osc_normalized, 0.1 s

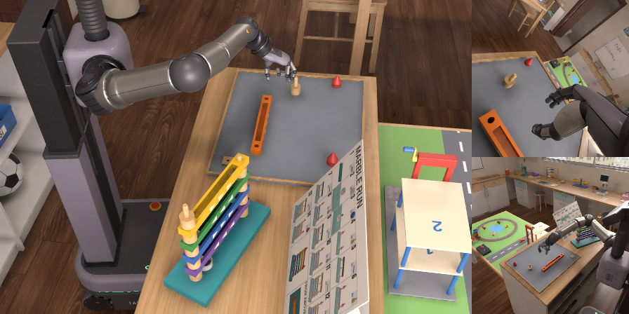R 551 33 970, -1 0 -100, 100 1 -1, 43, tips 13 11 105, 19 67 106, 5 67 105, -9 34 56. Base. Camera 447 -1278 1961, -2 70 -71, 100 -1 -3

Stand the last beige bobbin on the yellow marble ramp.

[0.087, 0.131, -0.044, -0.002, 0.001, 0.016, -0.07, 0.000, 0.000, 0.000, 0.000, 0.000, 0.000, 0.000, 0.000, 0.000, 0.000, 0.000, 0.000, 0.000, 0.000, 0.000]
